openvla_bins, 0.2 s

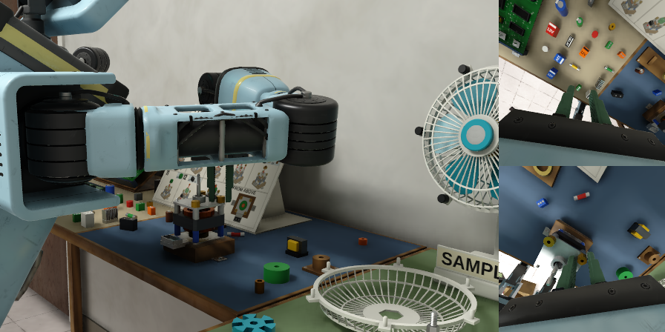R -58 59 1155, -1 99 17, 100 2 -4, 22. L -382 -45 1419, -2 99 17, 88 9 -46, 29. Base. Camera 371, 1 -99 -17

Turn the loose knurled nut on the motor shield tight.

128 128 128 129 83 121 0 128 128 128 128 128 128 66 128 128 128
